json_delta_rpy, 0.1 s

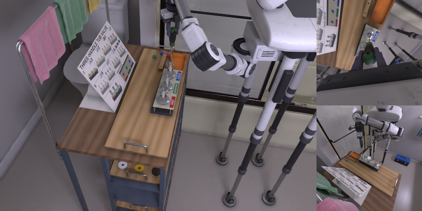R 574 -120 332, 0 0 -100, -91 -41 0, 31. Camera 663 1103 1096, -2 -69 -72, -100 1 2

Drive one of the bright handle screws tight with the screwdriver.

{"arm": {"rotation": {"roll": 0.0, "pitch": 0.0, "yaw": 11.5}, "grip": 0.24}}
